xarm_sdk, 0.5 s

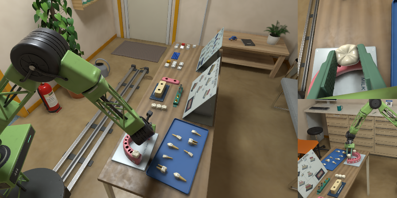R 867 57 105, 19 69 -70, 96 -28 -1, 37. Base. Camera 779 -595 913, 11 73 -68, 99 -15 0
arm.set_servo_cartesian([867.3, 56.8, 104.6, -179.0, -45.3, 73.3])
arm.set_gripper_position(301)
base.move(0.0, 0.0, 0.0)

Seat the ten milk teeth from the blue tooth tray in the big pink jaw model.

arm.set_servo_cartesian([866.7, 55.0, 85.0, -178.3, -45.2, 73.3])
arm.set_gripper_position(9)
base.move(0.0, 0.1, 0.0)
